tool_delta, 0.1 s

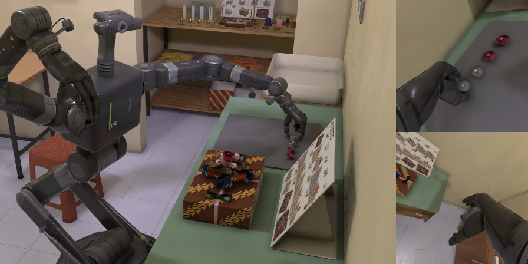R -290 495 1119, 0 100 0, 87 0 -49, 96, tips 15 -12 123, 21 106 124, 4 106 125, -13 107 122, -28 104 102. L 416 952 1855, -1 100 0, -83 0 56, 24, tips 15 -20 124, 15 -73 126, 6 -44 74, -10 -40 66, -22 -39 60. Base. Camera 977, 1 45 89, 100 -1 0

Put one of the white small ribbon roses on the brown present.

R500500500 L500500500500500500488t500490500i500506499m500500500r500500500l501500499 B500500500
